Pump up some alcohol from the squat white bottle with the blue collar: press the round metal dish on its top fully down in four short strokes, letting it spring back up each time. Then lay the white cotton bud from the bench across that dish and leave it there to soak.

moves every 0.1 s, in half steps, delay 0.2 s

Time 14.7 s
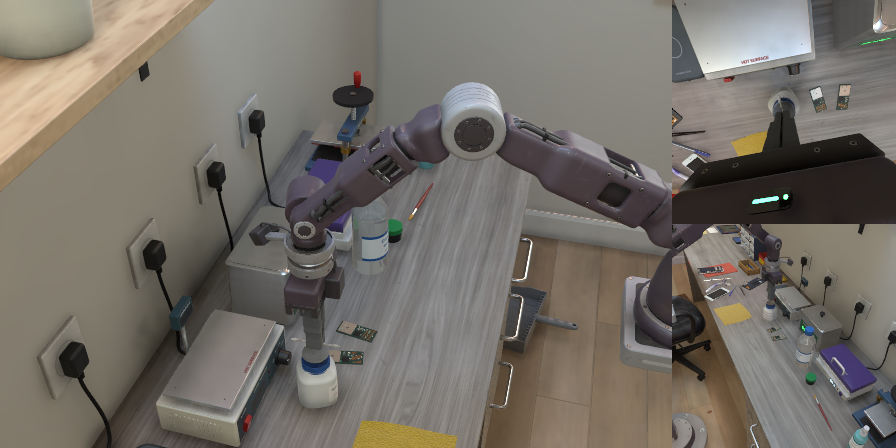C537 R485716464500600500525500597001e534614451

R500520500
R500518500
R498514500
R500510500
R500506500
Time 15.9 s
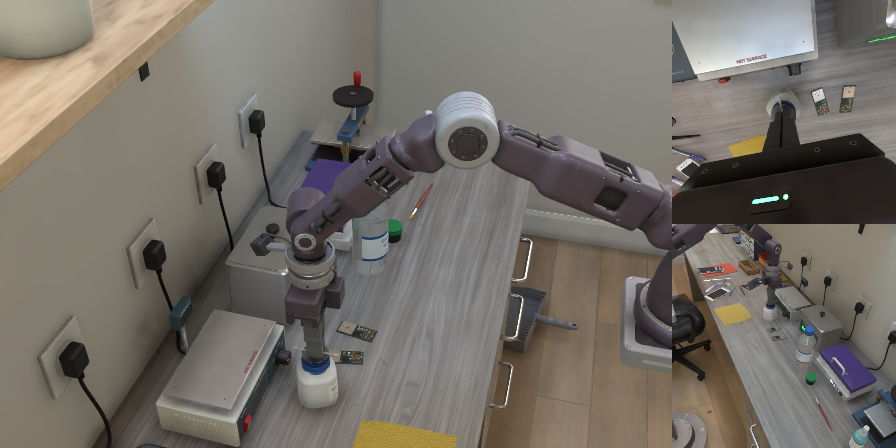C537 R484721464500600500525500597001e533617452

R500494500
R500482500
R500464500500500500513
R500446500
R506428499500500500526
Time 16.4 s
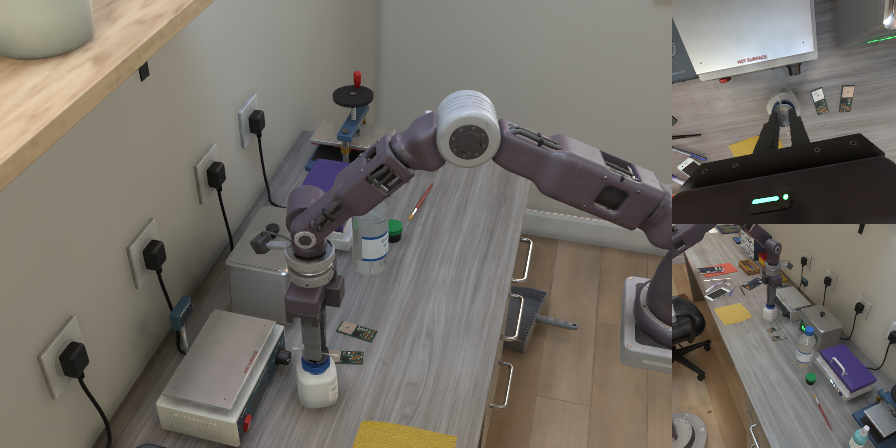C537 R484719464500600500525500597018e533616452

R516414496
R525412494500500500532
R533420493
R534440495500500498532
R528456496
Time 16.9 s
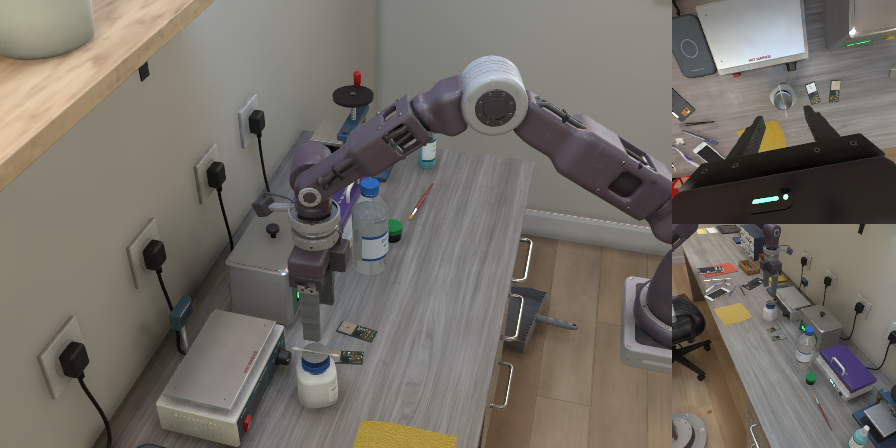C537 R487701464499600500525500597078e540604451

R518474498
R510488499
hold
R500500500500500500500
hold
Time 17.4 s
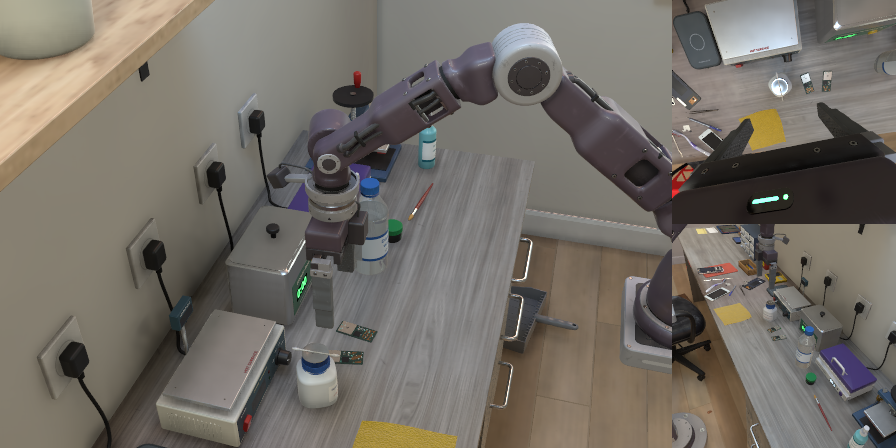C537 R493691463500600500525500597110e547595450

hold
hold
hold
hold
hold
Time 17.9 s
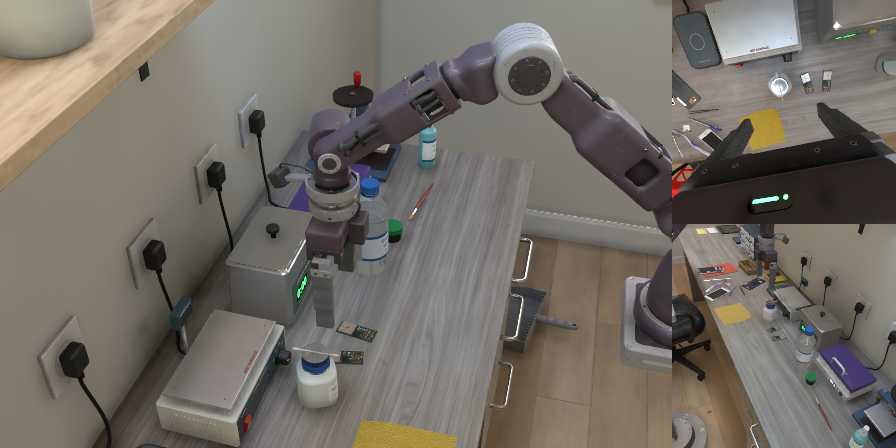C537 R493691463500600500525500597110e547595450

hold
hold
hold
hold
hold
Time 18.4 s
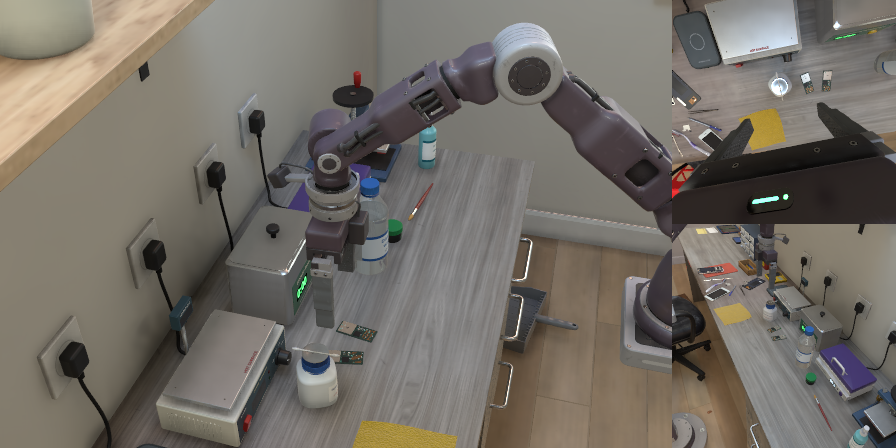C537 R493691463500600500525500597110e547595450

done
